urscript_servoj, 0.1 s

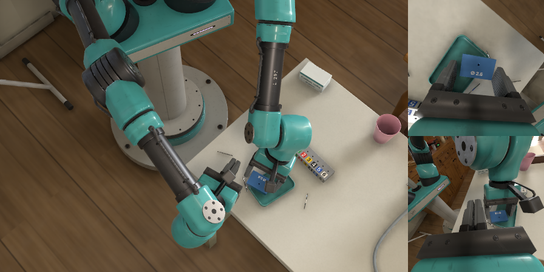R joints -6 64 43 49 108 -108, 707 -46 167, -55 80 -25, 83 56 -4, 1. L joints -15 53 82 0 39 -37, 720 38 36, 10 -37 -93, -79 -59 15, 72. Camera 1121 -281 1350, -40 16 -90, 42 91 -3
servoj([-0.0999, 1.1212, 0.7440, 0.8511, 1.8930, -1.8830]) # right
rq_move(251) # right
servoj([-0.2671, 0.9270, 1.4367, 0.0021, 0.6785, -0.6534]) # left
rq_move(61) # left

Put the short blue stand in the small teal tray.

rq_move(255) # right
rq_move(169) # left
